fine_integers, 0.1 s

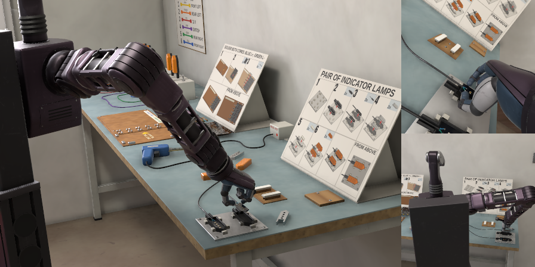R 285 -452 37, 6 15 -99, 92 -38 0, 8, tips 15 25 91, 15 52 92, 5 38 53, -9 36 47, -19 35 43. Base. Camera -716 -1482 615, 63 73 -26, 74 -67 -7
28482,-45237,3695,-25256,-16912,-2093,770,1510,2495,9095,1491,5250,9208,541,3799,5293,-852,3631,4723,-1877,3487,4289,0,0,0

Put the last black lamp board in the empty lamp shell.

28538,-45262,3455,-25287,-16903,-2078,0,1599,3831,8351,1760,3851,8405,540,3801,5285,-847,3572,4769,-1857,3486,4276,5,4,2
